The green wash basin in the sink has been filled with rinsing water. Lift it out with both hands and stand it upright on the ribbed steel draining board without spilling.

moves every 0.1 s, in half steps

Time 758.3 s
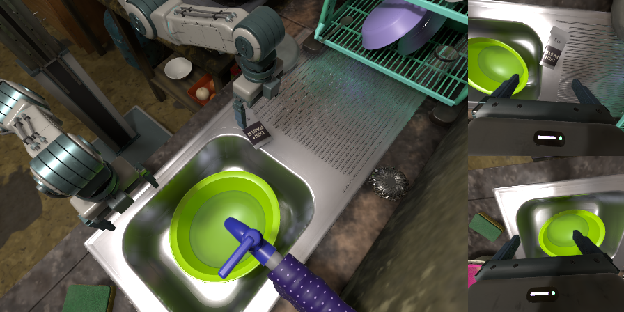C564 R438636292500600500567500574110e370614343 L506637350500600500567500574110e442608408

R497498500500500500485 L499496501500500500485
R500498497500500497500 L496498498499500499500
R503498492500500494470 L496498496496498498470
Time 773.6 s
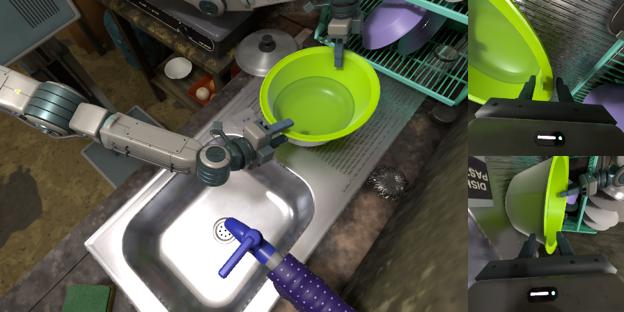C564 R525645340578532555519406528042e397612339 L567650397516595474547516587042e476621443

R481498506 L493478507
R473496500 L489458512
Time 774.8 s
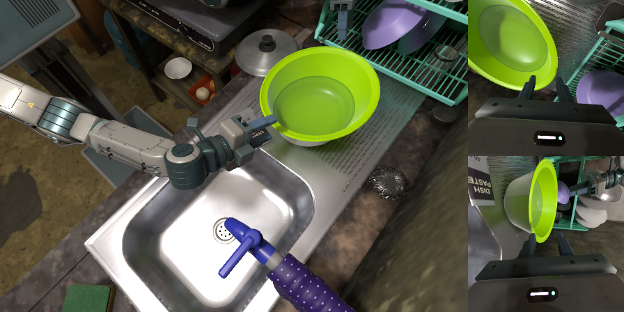C564 R513631334578532555519406528042e390629343 L564627398516595474547516587042e479615442

hold
hold
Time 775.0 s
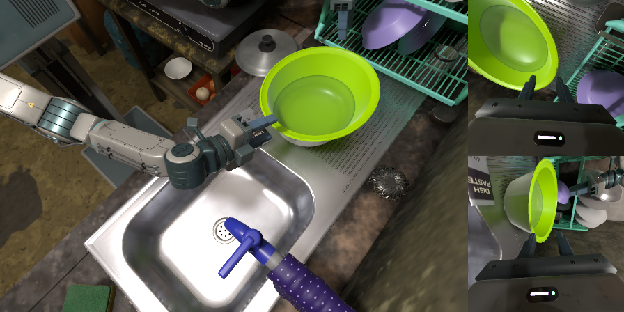C564 R513630333578532555519406528042e390629343 L564627398516595474547516587042e479614442

hold
hold
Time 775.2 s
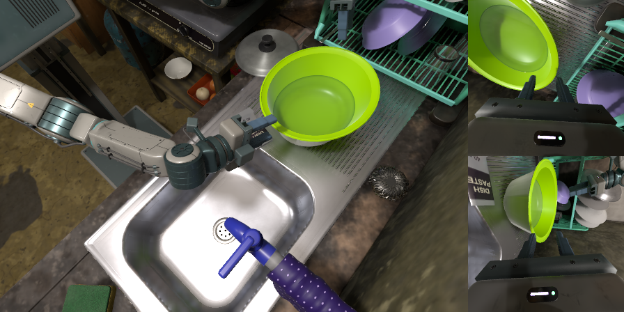C564 R513630333578532555519406528042e390629343 L564627398516595474547516587042e479614442

hold
R494496500
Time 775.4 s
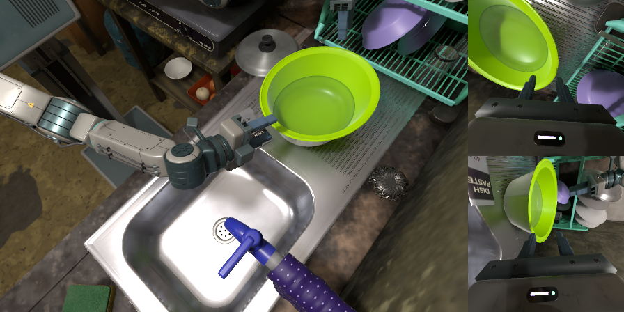C564 R513630333578532555519406528042e390629343 L564627398516595474547516587042e479614442

hold
hold
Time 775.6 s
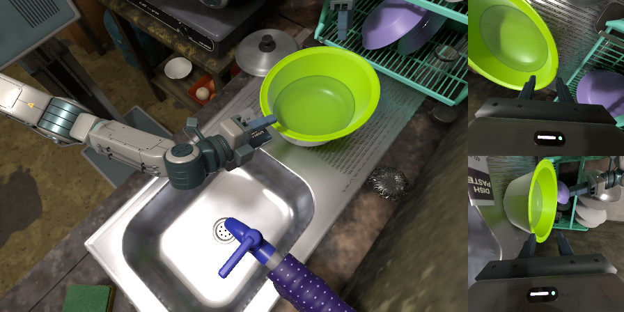C564 R513630333578532555519406528042e390629343 L564627398516595474547516587042e479614442

hold
hold
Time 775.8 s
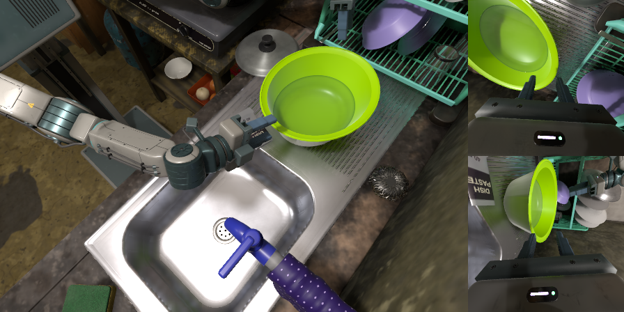C564 R513630333578532555519406528042e390629343 L564627398516595474547516587042e479614442

hold
hold
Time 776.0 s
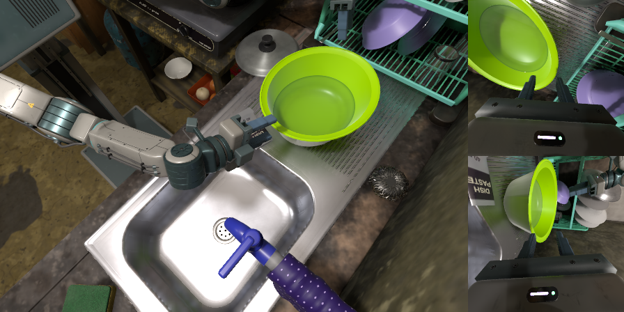C564 R513630333578532555519406528042e390629343 L564627398516595474547516587042e479614442

hold
hold
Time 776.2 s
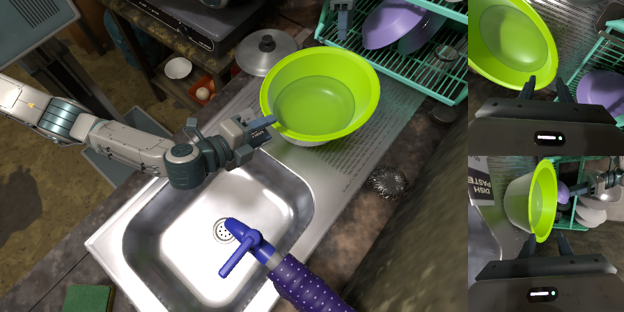C564 R513630333578532555519406528042e390629343 L564627398516595474547516587042e479614442

hold
hold
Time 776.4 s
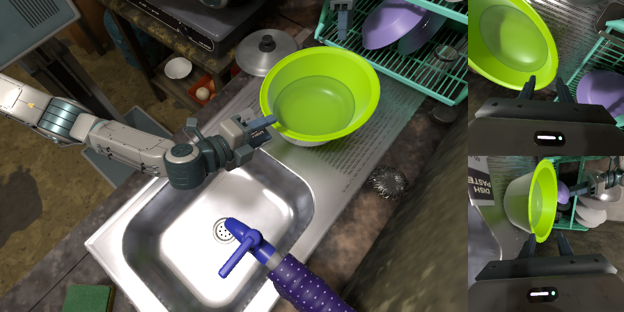C564 R513630333578532555519406528042e390629343 L564627398516595474547516587042e479614442

hold
hold
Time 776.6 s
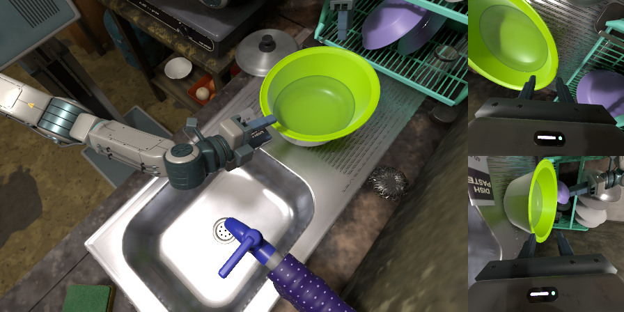C564 R513630333578532555519406528042e390629343 L564627398516595474547516587042e479614442

hold
hold
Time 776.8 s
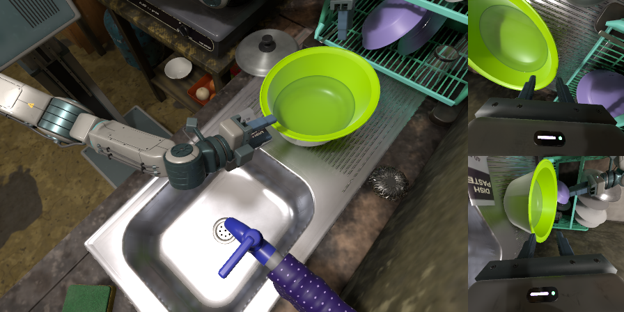C564 R513630333578532555519406528042e390629343 L564627398516595474547516587042e479614442

done
